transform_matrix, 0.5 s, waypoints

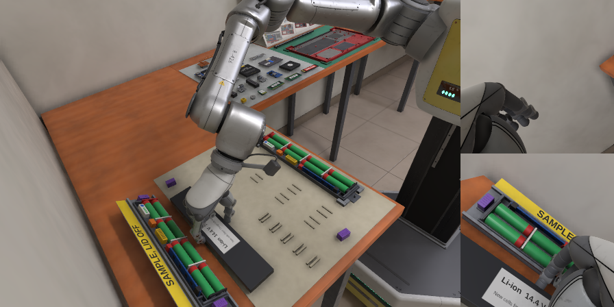R 783 -189 17, 0 0 -100, 100 1 0, 36, tips 13 14 134, 17 85 135, 7 48 68, -11 47 60. L 624 299 306, 0 0 -100, -100 0 0, 104, tips 9 10 133, 25 -112 135, 6 -113 135, -11 -113 131. Base. Camera 930 140 530, -41 -64 -65, -79 61 -10
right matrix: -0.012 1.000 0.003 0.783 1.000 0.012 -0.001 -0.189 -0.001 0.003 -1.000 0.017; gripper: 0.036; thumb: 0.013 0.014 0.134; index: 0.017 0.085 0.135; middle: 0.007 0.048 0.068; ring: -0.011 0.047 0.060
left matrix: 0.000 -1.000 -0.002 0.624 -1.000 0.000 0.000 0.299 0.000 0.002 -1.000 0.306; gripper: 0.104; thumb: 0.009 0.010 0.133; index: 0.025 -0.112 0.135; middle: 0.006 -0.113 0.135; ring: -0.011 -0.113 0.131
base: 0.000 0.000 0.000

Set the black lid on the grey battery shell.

right matrix: -0.012 1.000 0.003 0.779 1.000 0.012 -0.001 -0.190 -0.001 0.003 -1.000 0.035; gripper: 0.021; thumb: 0.014 0.032 0.131; index: 0.018 0.069 0.133; ring: -0.012 0.047 0.060
left matrix: 0.000 -1.000 -0.002 0.625 -1.000 0.000 -0.001 0.299 0.001 0.002 -1.000 0.306
